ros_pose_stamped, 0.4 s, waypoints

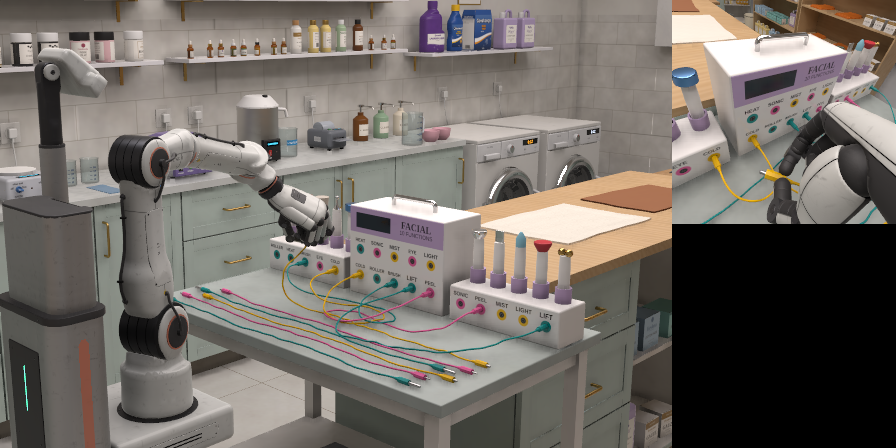R 603 102 159, 32 29 -90, 60 -80 -5, 0, tips 25 52 155, 27 78 157, 9 64 89, -15 61 80, -31 60 73. Base. Camera -1011 -1597 746, 69 69 -22, 70 -71 0
pose: {position: {x: 0.6032, y: 0.1017, z: 0.1593}, orientation: {x: -0.927, y: -0.304, z: -0.200, w: 0.090}}
gripper: {position: 0.0000}
thumb: {thumb_x: 0.0247, thumb_y: 0.0518, thumb_z: 0.1547}
index: {index_x: 0.0267, index_y: 0.0779, index_z: 0.1571}
middle: {middle_x: 0.0093, middle_y: 0.0641, middle_z: 0.0894}
ring: {ring_x: -0.0147, ring_y: 0.0609, ring_z: 0.0796}
little: {little_x: -0.0314, little_y: 0.0596, little_z: 0.0725}
base: {forward: 0.0000, left: 0.0000, turn_left: 0.000}

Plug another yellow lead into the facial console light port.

pose: {position: {x: 0.6379, y: -0.0469, z: 0.1459}, orientation: {x: -0.966, y: -0.144, z: -0.212, w: 0.043}}
gripper: {position: 0.0001}
thumb: {thumb_x: 0.0257, thumb_y: 0.0608, thumb_z: 0.1506}
index: {index_x: 0.0280, index_y: 0.0693, index_z: 0.1528}
middle: {middle_x: 0.0094, middle_y: 0.0642, middle_z: 0.0894}
ring: {ring_x: -0.0150, ring_y: 0.0613, ring_z: 0.0791}
little: {little_x: -0.0308, little_y: 0.0595, little_z: 0.0726}
base: {forward: 0.0000, left: 0.0001, turn_left: 0.000}
